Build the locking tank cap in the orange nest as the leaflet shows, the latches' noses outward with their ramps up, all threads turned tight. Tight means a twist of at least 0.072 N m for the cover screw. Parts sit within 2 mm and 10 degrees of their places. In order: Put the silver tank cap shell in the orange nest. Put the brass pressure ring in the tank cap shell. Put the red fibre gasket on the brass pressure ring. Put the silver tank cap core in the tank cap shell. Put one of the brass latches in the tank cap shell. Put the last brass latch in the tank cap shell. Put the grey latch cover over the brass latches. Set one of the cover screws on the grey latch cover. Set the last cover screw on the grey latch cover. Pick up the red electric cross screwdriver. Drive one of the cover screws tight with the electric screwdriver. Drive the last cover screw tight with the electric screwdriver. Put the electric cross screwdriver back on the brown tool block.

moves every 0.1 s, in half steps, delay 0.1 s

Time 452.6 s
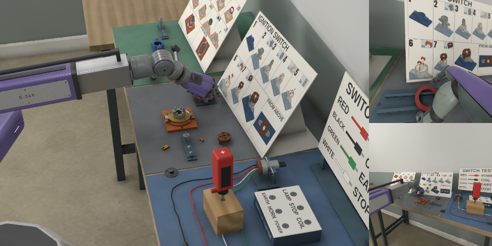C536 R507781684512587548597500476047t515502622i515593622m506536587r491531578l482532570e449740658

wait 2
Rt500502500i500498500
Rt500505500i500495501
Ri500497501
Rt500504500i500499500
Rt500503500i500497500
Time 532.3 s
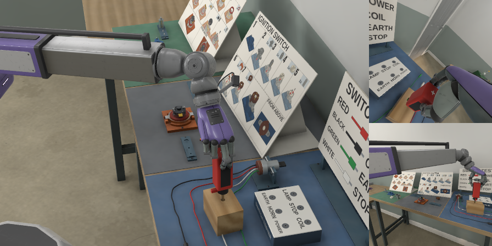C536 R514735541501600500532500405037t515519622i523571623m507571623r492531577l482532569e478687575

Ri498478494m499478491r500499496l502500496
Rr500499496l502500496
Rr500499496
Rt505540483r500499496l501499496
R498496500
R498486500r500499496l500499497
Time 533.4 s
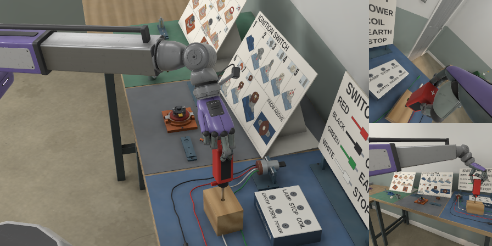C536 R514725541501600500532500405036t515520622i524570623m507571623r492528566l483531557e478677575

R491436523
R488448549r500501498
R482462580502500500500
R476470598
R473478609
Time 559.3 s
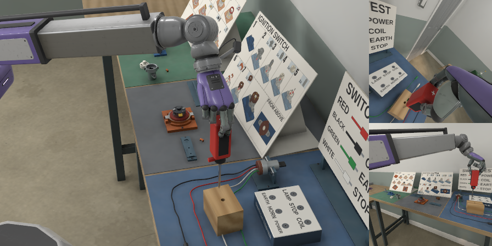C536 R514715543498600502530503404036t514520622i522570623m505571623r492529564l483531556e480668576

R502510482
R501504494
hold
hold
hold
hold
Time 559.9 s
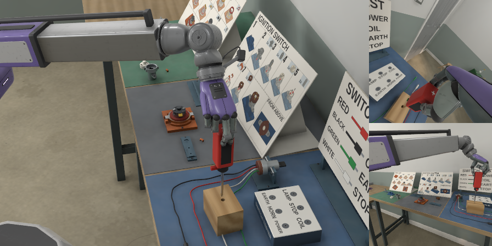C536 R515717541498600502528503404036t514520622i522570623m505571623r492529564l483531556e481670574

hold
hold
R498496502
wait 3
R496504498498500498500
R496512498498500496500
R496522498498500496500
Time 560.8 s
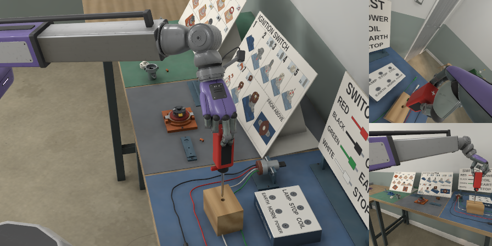C536 R515718541499600501528502404036t514520622i522570623m505571623r492529564l483531556e481672574

R498528500
R498540500
R498550500
R496554500
R498546500
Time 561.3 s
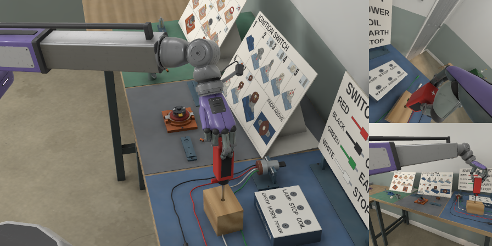C536 R515728541500600501528501404036t514520622i522570623m505571623r492529564l483531556e480679574

R498532500
R498518500
hold
hold
R498496500
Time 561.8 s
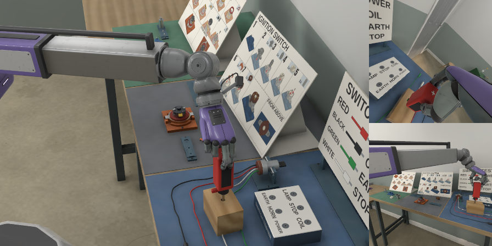C536 R515735541500600501528501404036t514520622i522570623m505571623r492529564l483531556e480686574

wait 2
R496498500t502522494i500490498m500488496r500500499
Rt501500500i500501500m500501500r500500499
Rt500499500r499500500
Rr499500500
Rt500500499i500501500m500501500r500500499
Rr500500499
Rt500496499i500505500m500505500r500500501l500500501
Rt500494500i500508500m500507500r500501507l500500502
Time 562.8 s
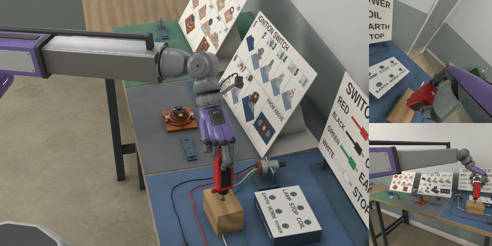C536 R515735541500600501528501404041t514517622i523573623m506573623r492529564l483531556e480686574

Rt501493500i501510500m500510500r500501506l500500508
Rt501494501i501511500m500510500r499502509l500501510
Rt501497500i501507500r499502507l499501507
Ri500503500m501503500r499501503
Rr500501503l500501502
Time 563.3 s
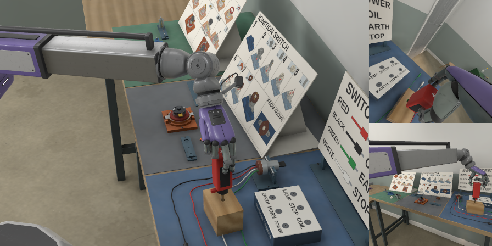C536 R515735541500600501528501404062t515509622i523586623m506586623r492531575l483532565e480686574

Rl500501505
hold
Rl500500502
Rl500500501
R498496500t500497500i500502500m500503500
R498484500t500494500i500506499m500506499
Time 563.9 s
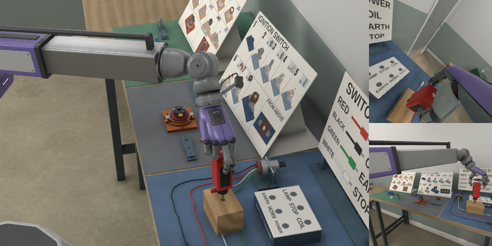C536 R515735541500600501528501404063t515508622i523587623m507587623r492532578l482532570e480686574

R498470502t500492501i500508499m500508500
R496452503t500494500
R491440511500496496500
R476442535504490486500
R458452561507484479500t500499500
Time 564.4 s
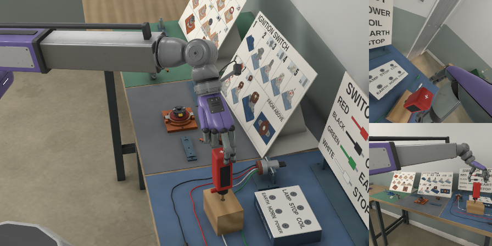C536 R514725542502600501530501405079t515501622i523594622m507594623r492532578l482532570e479680575

R444466582509480473500
R441478587512478469500
R443492586514478469500
R448504578513480473500
R461514556510486481500
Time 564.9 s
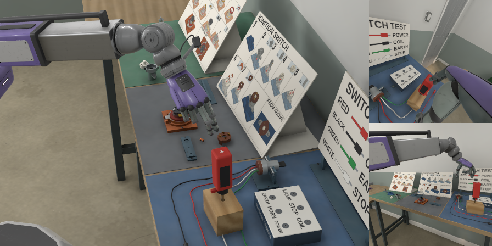C536 R502719562524596512546500411079t515500622i523594622m507594623r492532578l482532570e453676586

R476518531507492489500
R488514513
hold
hold
hold
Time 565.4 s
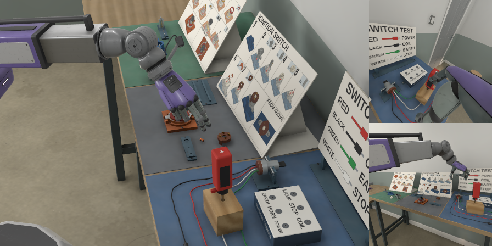C536 R498722569530594517550500414079t515500622i523594622m507594623r492532578l482532570e443681590

hold
hold
hold
hold
hold
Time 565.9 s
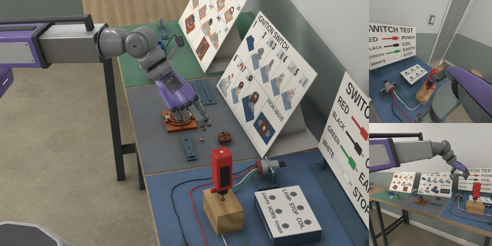C536 R498722569530594517550500414079t515500622i523594622m507594623r492532578l482532570e443681590

hold
hold
hold
hold
hold
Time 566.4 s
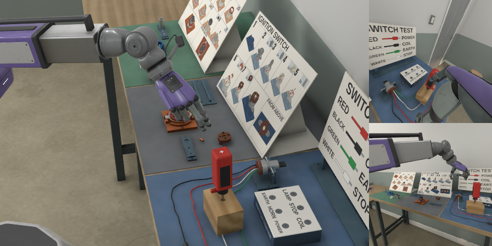C536 R498722569529594517550500414079t515500622i523594622m507594623r492532578l482532570e443681590

done
